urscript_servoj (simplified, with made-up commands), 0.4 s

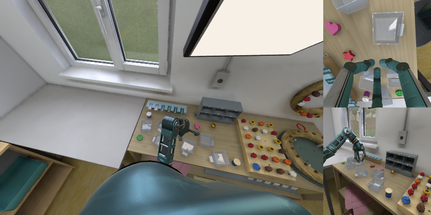R joints 31 6 125 -30 -95 -144, 361 -235 100, 8 -7 -99, -19 98 -8, 14, tips 0 -15 152, 13 7 152, -13 8 153. Torso joints 676. Base. Camera 101 -25 765, 59 -21 -78, -33 -94 0
servoj([0.5375, 0.1107, 2.1900, -0.5178, -1.6654, -2.5079])
rq_move(231)
set_thumb([0.000, -0.015, 0.152])
set_index([0.013, 0.007, 0.152])
set_middle([-0.013, 0.008, 0.153])
set_torso([0.676])
set_base([0.000, 0.000, 0.0000])

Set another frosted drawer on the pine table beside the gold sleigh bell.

servoj([0.2555, 0.3233, 1.9140, -0.6377, -1.7809, -2.5904])
set_thumb([0.000, -0.016, 0.152])
set_index([0.013, 0.008, 0.152])
set_middle([-0.013, 0.008, 0.152])
set_base([0.000, 0.000, 0.0003])
